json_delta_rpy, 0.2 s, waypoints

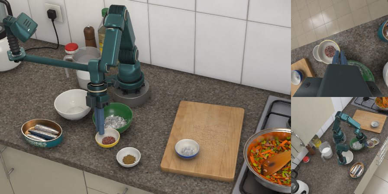R 247 -197 993, 33 -14 -93, -89 -38 -25, 4. Camera 1450 -423 2128, -73 24 -64, 35 93 -5

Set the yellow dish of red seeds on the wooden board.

{"arm": {"position": {"x": 2.6, "y": 6.4, "z": 4.0}, "rotation": {"roll": 0.0, "pitch": 0.0, "yaw": 1.5}, "grip": 0.00}}
